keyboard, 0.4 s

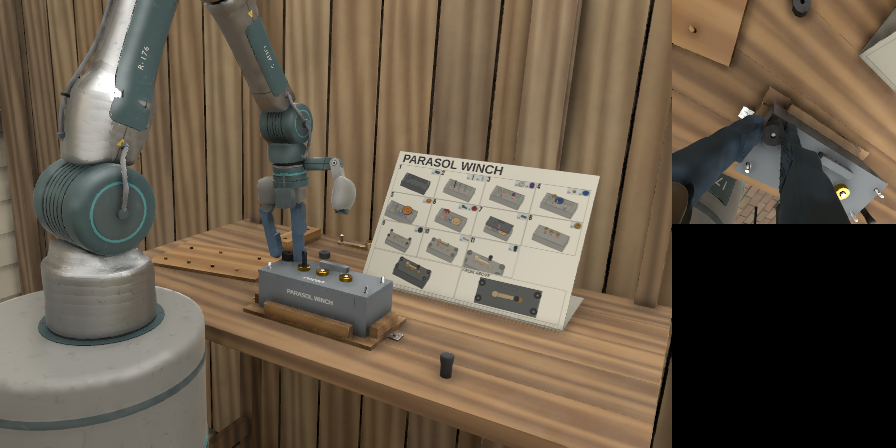R -65 369 1100, 9 100 -2, 97 -9 -24, 26. Base. Camera 465, 1 27 96, 100 -4 0

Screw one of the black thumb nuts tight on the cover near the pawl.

> z10
